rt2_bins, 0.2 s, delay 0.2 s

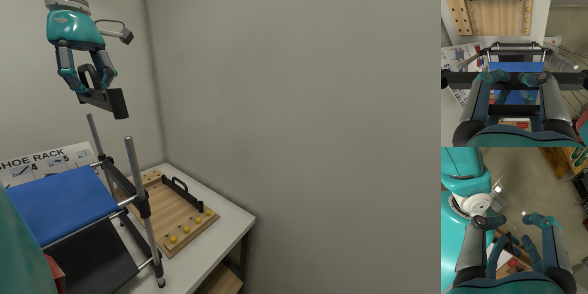R -81 -306 771, -1 -19 -98, -100 0 1, 40, tips 0 -27 123, 27 0 123, 0 27 123, -27 0 123. L 225 493 472, 0 0 -100, 71 -71 0, 20, tips 0 16 121, 18 0 121, 0 -17 122, -17 0 121. Base. Head 43 23. Camera 143 63 498, 67 63 -39, 68 -73 0

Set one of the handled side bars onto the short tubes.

0 128 128 128 128 128 128 173 128 128 128 128 128 128 128 128 128 128 128 128 128 127 121 128 128 128 244 128 128 128 128 128 128 128 128 128 128 128 128 128 128 128 128 128
